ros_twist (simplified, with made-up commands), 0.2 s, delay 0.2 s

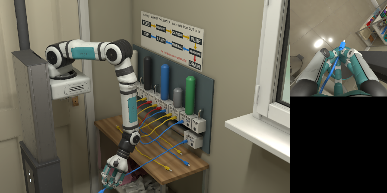R 92 -399 865, -59 -12 -80, 5 98 -18, 6, tips 0 -10 145, 10 -3 145, 4 9 144, -9 9 146, -13 -3 145. Base. Camera -578 -1834 1956, 48 79 -38, 85 -52 -1

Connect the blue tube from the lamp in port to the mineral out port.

twist: {linear: {x: -0.002, y: 0.000, z: 0.000}, angular: {x: 0.00, y: 0.00, z: 0.00}}
gripper: {position: 0.000}
thumb: {thumb_x: 0.000, thumb_y: 0.000, thumb_z: 0.000}
index: {index_x: 0.000, index_y: 0.000, index_z: 0.000}
middle: {middle_x: 0.000, middle_y: 0.000, middle_z: 0.000}
ring: {ring_x: 0.000, ring_y: 0.000, ring_z: 0.000}
little: {little_x: 0.000, little_y: 0.000, little_z: 0.000}
cmd_vel: {linear: {x: 0.000, y: 0.000}, angular: {z: 0.00}}
